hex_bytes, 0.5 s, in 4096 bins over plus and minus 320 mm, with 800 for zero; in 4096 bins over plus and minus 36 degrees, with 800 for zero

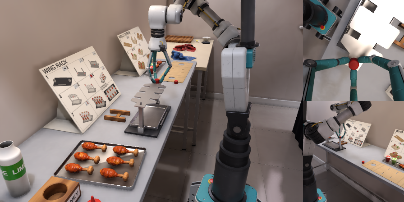R 27 401 1080, 0 100 0, -96 0 27, 22, tips 0 -17 199, 15 9 199, -15 9 199. Base. Camera 1399, 0 43 90, 100 0 0

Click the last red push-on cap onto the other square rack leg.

7667F3766800800800C418007C380783D8218037C981E801800800800
